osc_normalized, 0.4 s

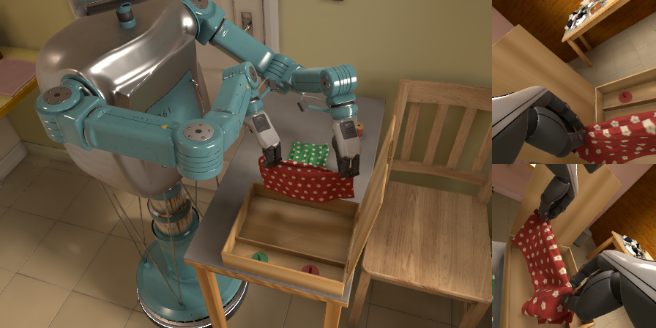R 381 24 217, 0 0 -100, 80 -60 0, 0, tips 18 43 122, 21 59 123, 4 45 124. L 563 65 218, 0 1 -100, -68 74 0, 0, tips 16 -42 122, 21 -55 124, 5 -54 123. Base. Camera 744 -661 993, -38 59 -71, 88 47 -7

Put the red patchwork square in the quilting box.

[0.000, 0.000, 0.000, 0.000, 0.000, 0.000, 1.00, 0.000, 0.000, 0.000, 0.000, 0.000, 0.000, 0.000, 0.000, 0.000, 0.000, 0.000, 0.000, 0.000, 0.000, 0.000, 0.99, 0.000, 0.000, 0.000, 0.000, 0.000, 0.000, 0.000, 0.000, 0.000, -0.002, -0.020, -0.073]
